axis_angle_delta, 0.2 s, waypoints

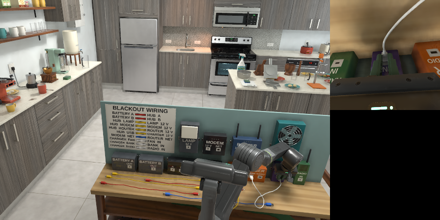R 581 -481 51, 42 0 -91, 0 100 1, 12. Base. Camera -677 56 983, 91 11 -40, 13 -99 2

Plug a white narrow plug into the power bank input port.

position: 0.7 0.0 0.3; rotation: -0.22 -0.97 -0.02 1.3; gripper: 0.0
base: 0.0 0.0 0.0
